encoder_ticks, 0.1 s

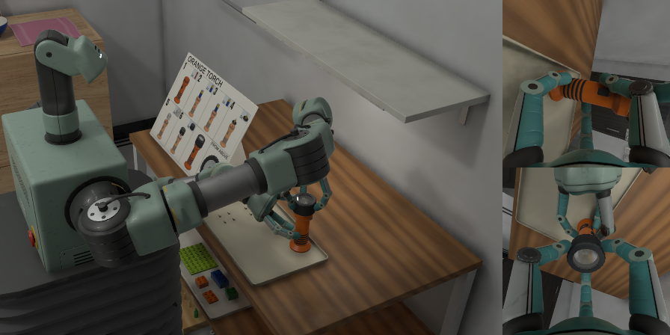R joints 104 10 -112 72 -98 91 -150, 572 -41 150, 0 -1 -100, 100 1 0, 52, tips 0 -34 146, 29 16 146, -30 17 146. L joints 26 16 -33 98 -137 50 -11, 575 -31 59, 53 -79 -31, 56 5 82, 49, tips 0 31 147, 29 -17 146, -29 -17 147. Torso joints 308. Base. Camera -176 -1074 1079, 42 72 -55, 88 -48 3
3228,2164,772,2873,935,3082,339,52,0,-34,146,29,16,146,-30,17,146,2346,2231,1673,3158,494,2616,1922,49,0,31,147,29,-17,146,-29,-17,147,308,0,0,2048

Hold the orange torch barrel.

3227,2163,771,2872,934,3081,338,37,0,-20,142,14,6,141,-14,6,140,2347,2229,1672,3155,494,2615,1922,45,0,31,147,24,-14,146,-28,-17,147,308,0,0,2048
